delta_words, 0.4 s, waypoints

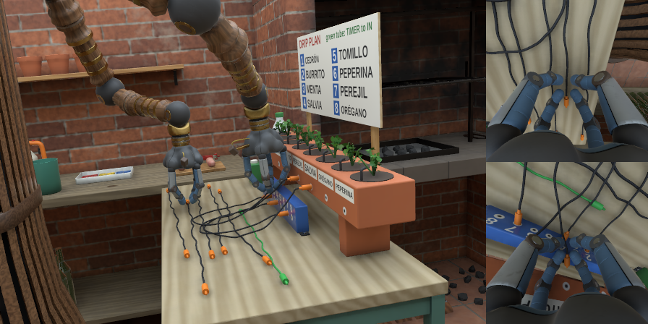R 54 345 1297, 9 99 5, 15 -7 99, 22, tips 0 -20 179, 21 0 179, 0 21 179, -18 0 177. L -221 392 1405, 0 100 0, -56 0 -83, 27, tips 0 23 179, 23 0 179, 0 -23 179, -23 0 179. Base. Camera 434, -2 20 98, 100 9 0

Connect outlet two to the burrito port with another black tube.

R left 1 down 2 tipaway 0 close 15t500508498i490500498m500490498r506500499 L right 0 close 1t500500501i500500500m500500500r500500500 B500500500
